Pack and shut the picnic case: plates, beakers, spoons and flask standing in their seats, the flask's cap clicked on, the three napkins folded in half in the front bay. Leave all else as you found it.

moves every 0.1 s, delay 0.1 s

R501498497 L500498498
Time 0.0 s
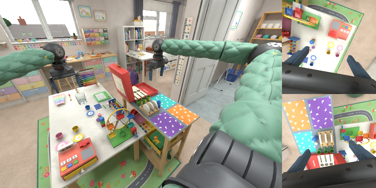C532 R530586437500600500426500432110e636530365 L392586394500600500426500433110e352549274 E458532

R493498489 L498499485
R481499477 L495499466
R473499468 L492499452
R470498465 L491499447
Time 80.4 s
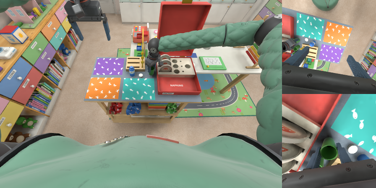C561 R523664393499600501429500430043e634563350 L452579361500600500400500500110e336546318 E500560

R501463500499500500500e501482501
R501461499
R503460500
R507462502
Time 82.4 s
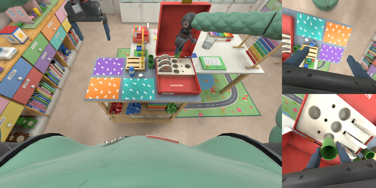C561 R573646419499600499429499430043e657553332 L452579361500600500400500500110e335546318 E500560

R500519499
R500512499e491508508
R499506498e492504507
hold
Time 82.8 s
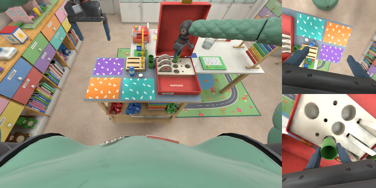C561 R573655419500600499429499430043e656557333 L452579361500600500400500500110e336546318 E500560

hold
hold
R500498500
hold
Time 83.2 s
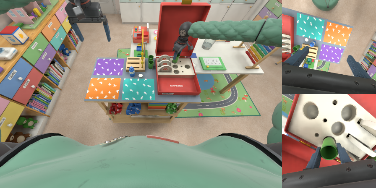C561 R573657419500600500429499430043e656558333 L452580361500600500400500500110e335546318 E500560

hold
R499498500
hold
hold
hold
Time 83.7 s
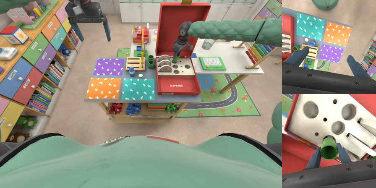C561 R572657419499600500429499430043e656558333 L452580361500600500400500500110e335546318 E500560

R500502497
R501506496501500499500
R501508497
R500509499
R500510499
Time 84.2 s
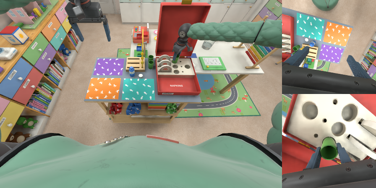C561 R573659419500600500429500430043e656559333 L452580361500600500400500500110e335546318 E500560

R500510499
R500509499
R500507499
R500503499
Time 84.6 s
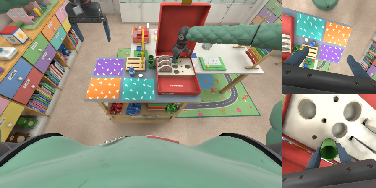C561 R573664419500600500429500430043e655562334 L452580361500600500400500500110e335546318 E500560

hold
hold
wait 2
R501499498
hold
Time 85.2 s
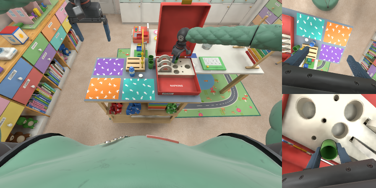C561 R573665419500600500429501430043e655562334 L452580361500600500400500500110e335546318 E500560

hold
hold
R500499499500500500508
hold
hold
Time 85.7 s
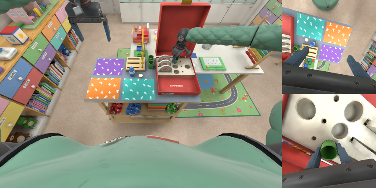C561 R573665419500600500429500430046e655562334 L452580361500600500400500500110e335546318 E500560

hold
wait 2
R500493499
R500486499
R500480499e497494503
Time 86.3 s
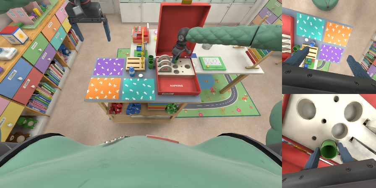C561 R573664418500600500429500430051e655562333 L452580361500600500400500500110e335546318 E500560

R500477499e497490504
R500474498
R499474495499500500500
R497470492
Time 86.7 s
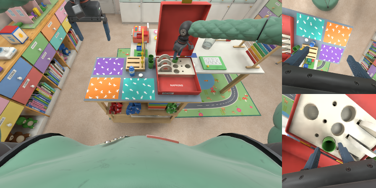C561 R573653418500600500429500430051e656556333 L452579361500600500400500500110e336546318 E500560

R492472488
R477479488
R463489490e481498518
R455496493e472501525
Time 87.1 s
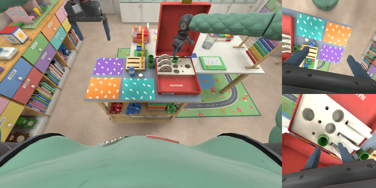C561 R566644414500600500429500430051e657553332 L452579361500600500400500500110e335546318 E500560

R455498495500500500503e471503525
R454499494e468504526
R455500493e469507524
R455497493e469503523
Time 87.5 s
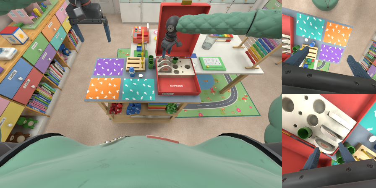C561 R547646412500600500429500430054e648554340 L452581361500600500400500500110e336547317 E500560

R455499492
R459499494
R464502496
R475512498
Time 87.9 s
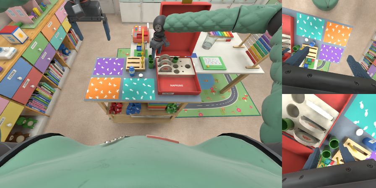C561 R528644410500600500429500430054e636553349 L452579361500600500400500500110e336546318 E500560

R486519501e480512511
R495522503e486514507
R500521503e489515505
R501518502
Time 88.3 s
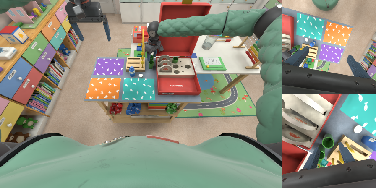C561 R523653410500600500429500430054e629558353 L452580361500600500400500500110e336546318 E500560

R501512502
R501505500
hold
hold
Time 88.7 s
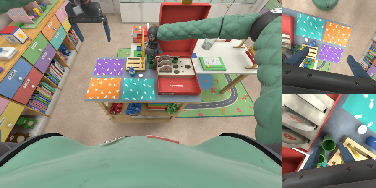C561 R523658411500600500429500430054e628561353 L452580361500600500400500500110e336546317 E500560

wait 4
R502498499
hold
hold
R500499499
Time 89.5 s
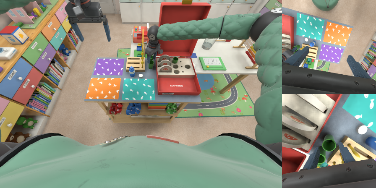C561 R523658411500600500429500430054e628561353 L452580361500600500400500500110e336546317 E500560

R500502499
R501508499
R501513499
R501516499
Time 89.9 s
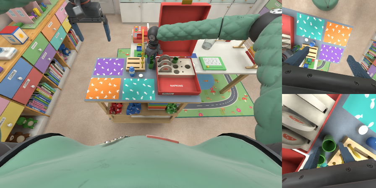C561 R523660411500600500429500430054e628562353 L452580361500600500400500500110e336546318 E500560

R501516499
R501514499
R500509499
hold
